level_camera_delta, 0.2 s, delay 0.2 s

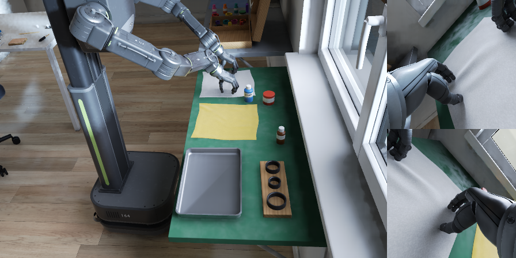R 90 888 1449, 1 100 0, 100 -1 -3, 37, tips 12 9 105, 18 58 105, 3 59 105, -10 56 102, -23 58 92. L 107 888 1617, 2 100 0, -99 2 16, 37, tips 13 -9 104, 17 -58 105, 4 -59 105, -10 -56 102, -24 -57 92. Base. Camera 901, -5 61 79, 100 9 0

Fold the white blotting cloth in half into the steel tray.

R502503499500500499493t500506499i500499500m500496501r500496500l500495500 L501503500500500500465t501475496i500512497m500509498r500506500l501506500 B500500500
